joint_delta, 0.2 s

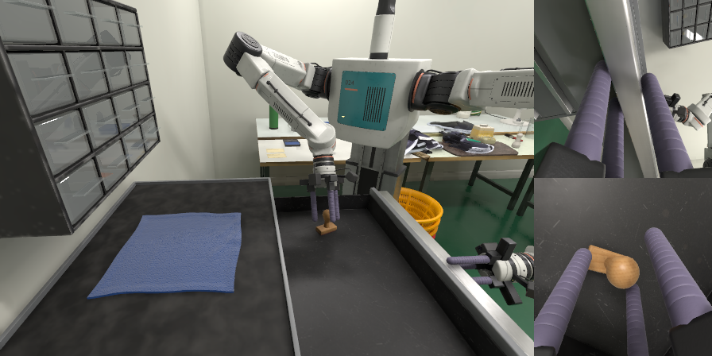R joints 112 16 51 125 38 46 -20, 472 85 905, 34 38 -86, 57 64 51, 65. L joints 115 56 -18 102 110 -105 126, 483 405 909, 70 -71 0, 0 0 100, 37. Torso joints 782. Camera 1112 405 1370, -68 -60 -43, -66 75 0

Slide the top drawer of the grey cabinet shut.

R532516506527527500491500 L500499499498501503501464
